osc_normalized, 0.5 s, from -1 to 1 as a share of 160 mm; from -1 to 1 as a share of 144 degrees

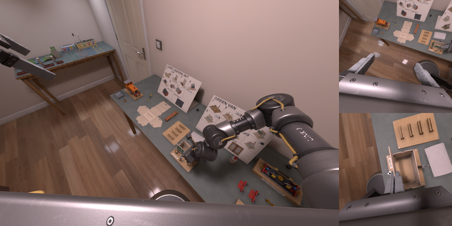R 387 -81 136, 30 30 -90, 72 -70 1, 1. L 405 370 665, 51 -5 -86, -55 -79 -28, 110. Base. Camera 127 4 805, 64 3 -76, 4 -100 0

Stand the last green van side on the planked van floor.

[-0.001, 0.001, -0.029, 0.014, -0.011, 0.000, 1.00, 0.000, 0.000, 0.000, 0.000, 0.000, 0.000, -1.00, 0.000, 0.000, 0.000]
